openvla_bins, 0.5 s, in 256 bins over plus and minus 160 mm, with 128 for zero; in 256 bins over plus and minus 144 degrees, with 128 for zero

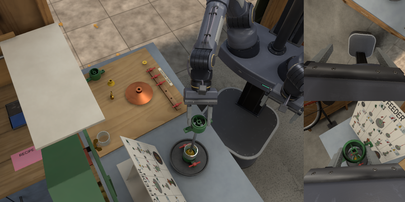R 166 75 1081, 0 95 31, -100 0 1, 57. L 474 39 1156, 0 52 85, -78 -53 33, 110. Base. Camera 1306, 0 -52 -85

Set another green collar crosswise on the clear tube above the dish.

128 141 150 128 128 128 108 128 128 128 128 128 128 255 128 128 128
